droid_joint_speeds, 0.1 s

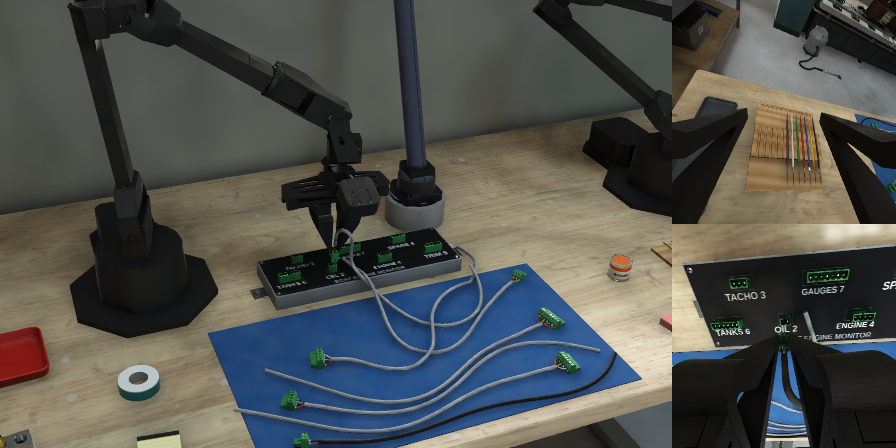R joints 75 -6 127 -3 60 77, 145 -201 74, 5 -2 -100, 1 100 -2, 9. L joints -45 -56 153 55 61 123, 282 487 193, 81 -20 -55, -3 -95 31, 66. Camera 1178 -603 785, -80 31 -52, 36 93 1

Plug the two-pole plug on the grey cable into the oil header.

[0.06, 0.05, -0.01, -0.01, -0.04, 0.06, 1.00, 0.00, 0.00, 0.00, 0.00, 0.00, 0.00, 0.00]
